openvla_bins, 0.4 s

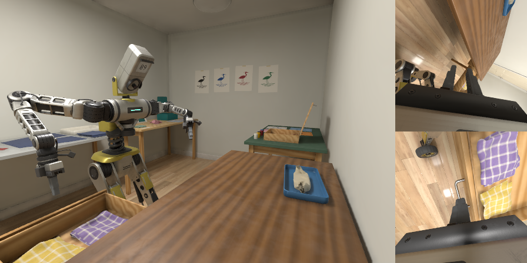R -574 244 801, 17 98 8, 86 -11 -49, 0. L -44 33 1318, 15 77 -62, 13 -64 -76, 24. Base. Camera 1203, 0 -99 -17

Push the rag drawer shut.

98 165 134 110 134 94 6 128 128 128 128 128 128 56 128 128 128
